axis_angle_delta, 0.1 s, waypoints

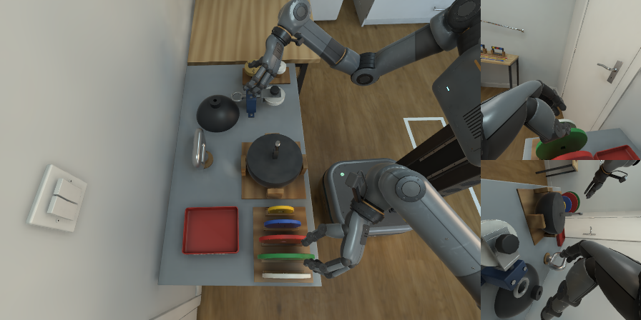R 656 -233 169, 74 -2 -67, 3 100 0, 96, tips 17 -13 122, 29 106 123, 6 107 125, -18 107 121. L 573 314 207, 76 7 -65, 3 -100 -6, 25, tips 17 -26 123, 25 -68 125, 6 -67 124, -14 -68 121. Camera 707 340 774, 1 -42 -91, -100 6 -4

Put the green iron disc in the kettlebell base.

right position: 0.0 0.0 0.1; rotation: -0.48 -0.45 0.75 0.8
left position: 0.6 0.1 -1.3; rotation: 0.33 -0.89 0.30 0.7; gripper: 2.5; thumb: 0.0 0.0 0.0; index: 0.0 0.0 0.0; middle: 0.0 0.0 0.0; ring: 0.0 0.0 0.0
